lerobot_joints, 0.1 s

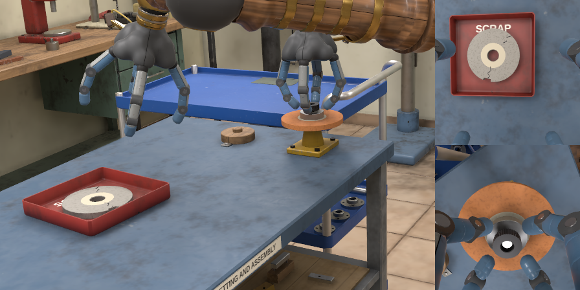R joints 15 93 -91 93 93 -89 -47, 656 81 121, 0 0 -100, -57 82 0, 57, tips 0 -38 179, 39 0 179, 0 39 179, -39 0 179. L joints 83 103 -87 111 -95 77 0, 652 562 215, 31 17 -93, 84 -52 18, 169, tips 0 94 179, 95 0 179, 0 -94 179, -94 0 179. Torso joints 246. Camera -636 1204 585, 80 -52 -31, -57 -82 -8
{"right_j1.pos": 15.1, "right_j2.pos": 93.2, "right_j3.pos": -90.5, "right_j4.pos": 92.8, "right_j5.pos": 93.2, "right_j6.pos": -89.0, "right_j7.pos": -47.4, "right_grip.pos": 29, "right_thumb_x.pos": 0.0, "right_thumb_y.pos": -38.3, "right_thumb_z.pos": 178.7, "right_index_x.pos": 38.6, "right_index_y.pos": 0.1, "right_index_z.pos": 179.0, "right_middle_x.pos": 0.0, "right_middle_y.pos": 38.6, "right_middle_z.pos": 179.0, "right_ring_x.pos": -38.5, "right_ring_y.pos": 0.0, "right_ring_z.pos": 178.7, "left_j1.pos": 83.0, "left_j2.pos": 102.8, "left_j3.pos": -86.9, "left_j4.pos": 110.9, "left_j5.pos": -95.2, "left_j6.pos": 77.0, "left_j7.pos": 0.5, "left_grip.pos": 86, "left_thumb_x.pos": 0.0, "left_thumb_y.pos": 94.5, "left_thumb_z.pos": 179.0, "left_index_x.pos": 94.8, "left_index_y.pos": -0.1, "left_index_z.pos": 179.4, "left_middle_x.pos": 0.0, "left_middle_y.pos": -93.9, "left_middle_z.pos": 179.4, "left_ring_x.pos": -94.4, "left_ring_y.pos": -0.1, "left_ring_z.pos": 178.8, "t1.pos": 246.4}

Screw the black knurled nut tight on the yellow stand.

{"right_j1.pos": 15.0, "right_j2.pos": 92.7, "right_j3.pos": -90.4, "right_j4.pos": 92.8, "right_j5.pos": 92.5, "right_j6.pos": -89.5, "right_j7.pos": -70.7, "right_grip.pos": 29, "right_thumb_x.pos": 0.0, "right_thumb_y.pos": -38.2, "right_thumb_z.pos": 178.4, "right_index_x.pos": 39.3, "right_index_y.pos": 0.1, "right_index_z.pos": 178.8, "right_middle_x.pos": 0.0, "right_middle_y.pos": 38.2, "right_middle_z.pos": 178.9, "right_ring_x.pos": -38.8, "right_ring_y.pos": 0.0, "right_ring_z.pos": 178.5, "left_j1.pos": 83.0, "left_j2.pos": 102.7, "left_j3.pos": -87.2, "left_j4.pos": 111.0, "left_j5.pos": -95.4, "left_j6.pos": 76.9, "left_j7.pos": 0.6, "left_grip.pos": 87, "left_thumb_x.pos": 0.0, "left_thumb_y.pos": 94.6, "left_thumb_z.pos": 179.0, "left_index_x.pos": 95.2, "left_index_y.pos": -0.1, "left_index_z.pos": 179.3, "left_middle_x.pos": 0.0, "left_middle_y.pos": -94.9, "left_middle_z.pos": 179.3, "left_ring_x.pos": -94.9, "left_ring_y.pos": -0.1, "left_ring_z.pos": 179.6, "t1.pos": 249.3}
